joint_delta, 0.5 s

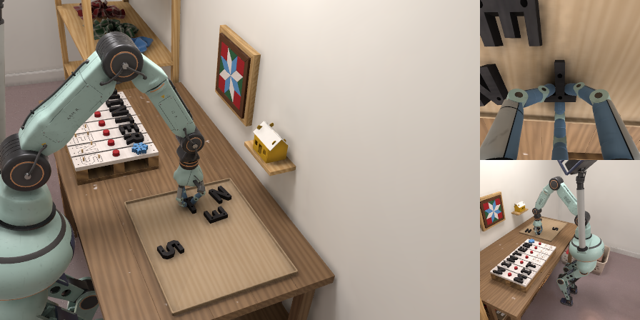R joints 1 30 112 1 29 -156, 432 -11 21, 0 0 -100, -90 44 0, 20, tips 0 -18 146, 15 8 147, -17 9 147. Torso joints 246. Base. Camera -56 -1130 1077, 42 70 -58, 89 -45 9

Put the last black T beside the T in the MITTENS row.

R500500500500500500482t500507497i491495495m512493494 B500500500
